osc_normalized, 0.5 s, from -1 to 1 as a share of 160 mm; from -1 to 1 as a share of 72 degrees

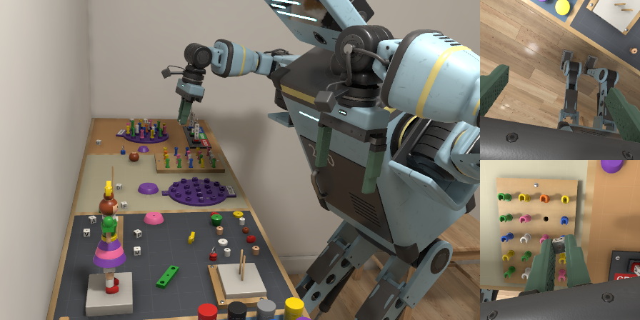R 258 -572 136, 21 0 -98, -4 -100 0, 13. L 321 244 281, 0 0 -100, 0 -100 0, 110. Base. Camera 876 809 576, -49 -80 -35, -86 50 8

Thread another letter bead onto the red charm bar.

[-0.491, -0.533, -0.010, 0.003, 0.000, -0.144, 0.87, 0.000, 0.000, 0.000, 0.000, 0.000, 0.000, -1.00, 0.000, 0.000, 0.000]
